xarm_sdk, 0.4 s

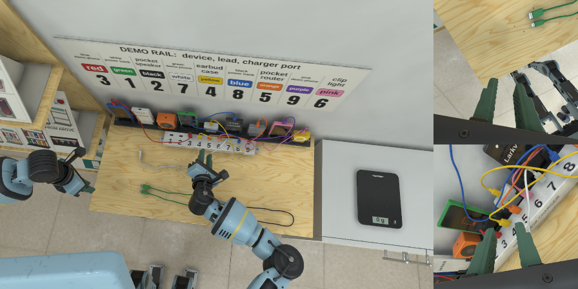R 610 -173 121, 86 7 -50, -30 -73 -61, 26. L 434 202 180, -10 -19 -98, -59 -78 21, 22. Base. Camera 343 -249 1123, 30 4 -95, 12 -99 0
right.set_servo_cartesian([609.9, -173.1, 121.4, -129.2, -37.9, -59.1])
right.set_gripper_position(203)
left.set_servo_cartesian([434.4, 202.4, 179.6, 168.1, -1.9, -36.7])
left.set_gripper_position(173)
base.move(0.0, 0.0, 0.0)

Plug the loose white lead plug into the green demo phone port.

right.set_servo_cartesian([581.1, -168.5, 131.7, -124.9, -10.2, -74.1])
left.set_servo_cartesian([514.0, 136.0, 149.1, 174.3, 2.3, -14.6])
